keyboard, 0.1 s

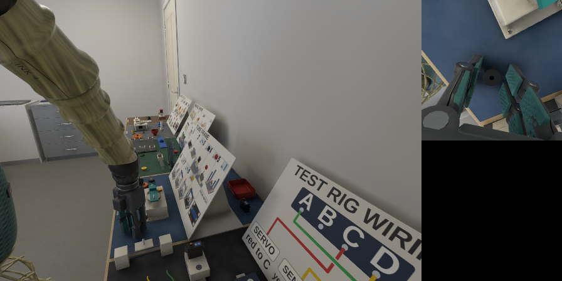R -246 496 545, 0 100 -1, 90 0 -44, 37. Camera 520, 0 34 94, 100 -1 0

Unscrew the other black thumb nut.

> r11 w1 e5 z5
